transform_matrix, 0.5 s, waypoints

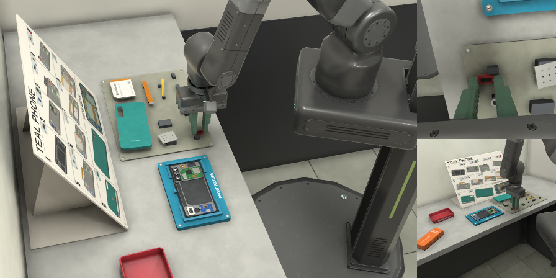R 395 154 20, 0 0 -100, 91 42 0, 18. Camera 285 1229 1060, 6 -71 -71, -99 -14 6
matrix: -0.417 0.909 0.005 0.395 0.909 0.417 -0.004 0.154 -0.005 0.003 -1.000 0.020; gripper: 0.018

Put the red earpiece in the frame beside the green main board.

matrix: -0.407 0.913 0.001 0.397 0.913 0.407 -0.001 0.202 -0.002 0.001 -1.000 0.050; gripper: 0.015
